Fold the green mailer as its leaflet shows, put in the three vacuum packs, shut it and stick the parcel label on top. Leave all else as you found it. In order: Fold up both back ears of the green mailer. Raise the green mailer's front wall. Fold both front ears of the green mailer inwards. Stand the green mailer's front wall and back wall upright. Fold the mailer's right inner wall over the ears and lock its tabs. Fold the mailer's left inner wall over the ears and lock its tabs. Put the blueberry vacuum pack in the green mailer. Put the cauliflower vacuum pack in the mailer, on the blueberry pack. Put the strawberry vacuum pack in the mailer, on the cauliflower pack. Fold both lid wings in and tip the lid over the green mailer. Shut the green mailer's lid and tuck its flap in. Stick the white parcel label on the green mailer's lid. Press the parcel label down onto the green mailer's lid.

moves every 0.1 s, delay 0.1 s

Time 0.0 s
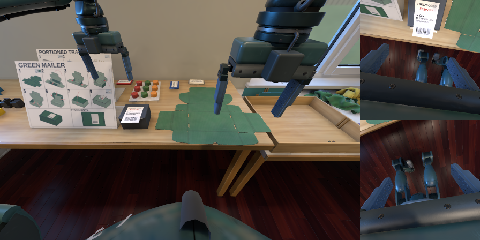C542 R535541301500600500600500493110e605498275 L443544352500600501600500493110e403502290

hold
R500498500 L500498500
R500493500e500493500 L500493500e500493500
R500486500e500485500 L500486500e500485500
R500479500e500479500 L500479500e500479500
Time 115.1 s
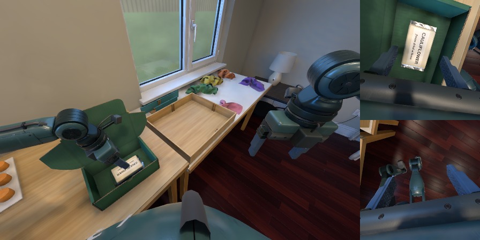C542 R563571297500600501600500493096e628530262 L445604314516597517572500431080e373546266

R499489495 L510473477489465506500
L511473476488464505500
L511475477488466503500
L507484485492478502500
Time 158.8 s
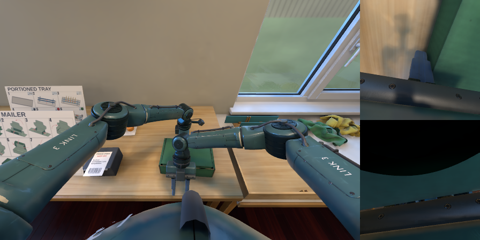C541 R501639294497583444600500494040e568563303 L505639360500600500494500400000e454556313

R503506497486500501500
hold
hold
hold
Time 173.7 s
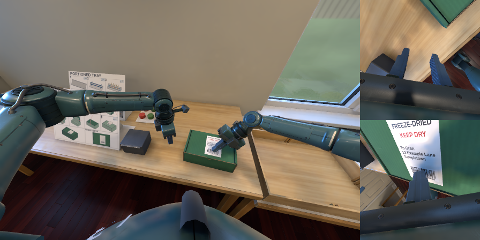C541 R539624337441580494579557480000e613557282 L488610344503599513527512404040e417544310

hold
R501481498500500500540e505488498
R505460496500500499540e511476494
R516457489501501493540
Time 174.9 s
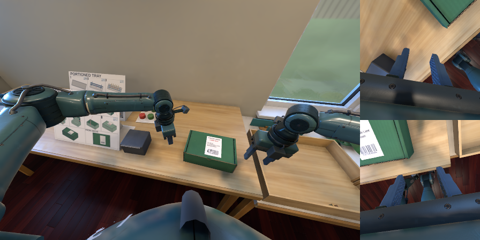C542 R573606312492599508597509476060e630538259 L488611344503599513527512404040e417544310

hold
R502501499499500498500
hold
hold
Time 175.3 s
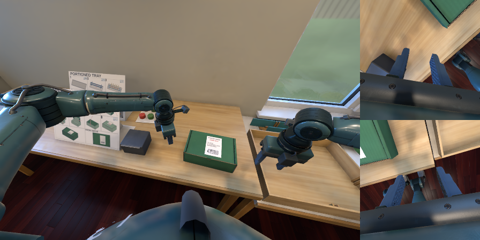C542 R578605308502600509597500475060e632537253 L488611344503599513527512404040e417544310

hold
hold
hold
hold
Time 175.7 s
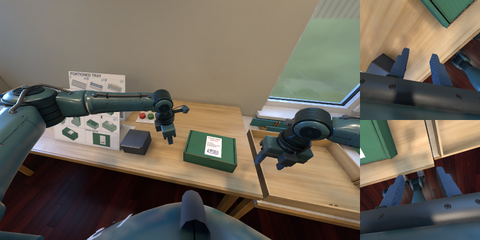C542 R578605308502600508597500475060e632537254 L488611344503599514527512404040e417544310

hold
hold
hold
hold
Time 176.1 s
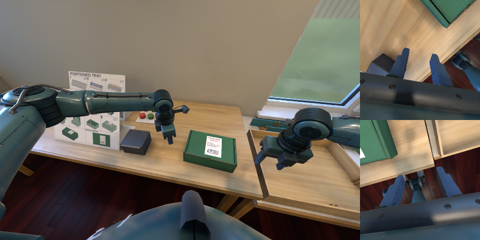C542 R578605308502600508597500475060e632537254 L488611344503599514527512404040e417544310

done
